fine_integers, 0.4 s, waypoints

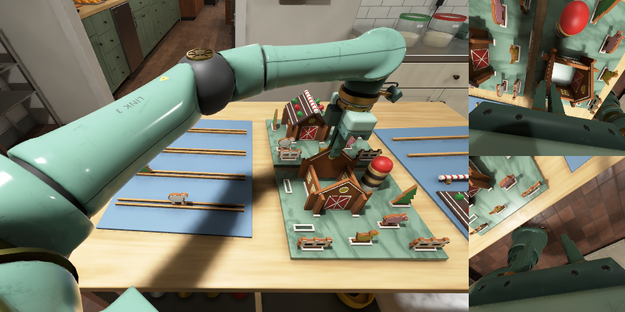R 447 -215 179, 1 1 -100, 26 -96 -1, 55. L 613 66 129, 0 0 -100, -83 -56 0, 6. Base. Head 34 43. Camera 166 46 465, 60 41 -68, 56 -83 0
44687,-21454,17901,-31075,-4188,-93,5474,61325,6637,12908,-27749,14651,2,624,0,0,0,5986,7503

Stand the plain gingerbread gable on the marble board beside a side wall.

44657,-21436,17920,-31079,-4189,-96,5474,61324,6643,11951,-27758,14647,-8,595,-3,9,0,5978,7505
